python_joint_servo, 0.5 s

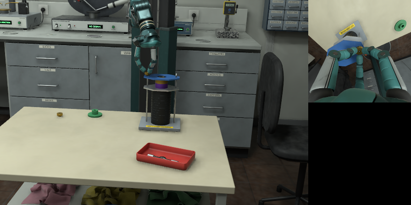R joints -33 19 91 14 -73 158, 456 274 243, -1 -1 -100, -58 -82 1, 14, tips 0 -16 153, 13 8 152, -13 7 152. Torso joints 805. Base. Camera 1868 1031 602, -85 -44 -30, -46 89 3
arm.servo_j([-0.574, 0.329, 1.592, 0.253, -1.277, 2.766])
arm.gripper.move(0.014)
arm.move_thumb(0.000, -0.016, 0.153)
arm.move_index(0.013, 0.008, 0.152)
arm.move_middle(-0.013, 0.007, 0.152)
torso.move(0.805)
base.move(0.000, 0.000, 0.000)

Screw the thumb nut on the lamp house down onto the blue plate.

arm.servo_j([-0.479, 0.531, 1.265, 0.712, -1.788, 1.655])
arm.move_thumb(0.000, -0.015, 0.153)
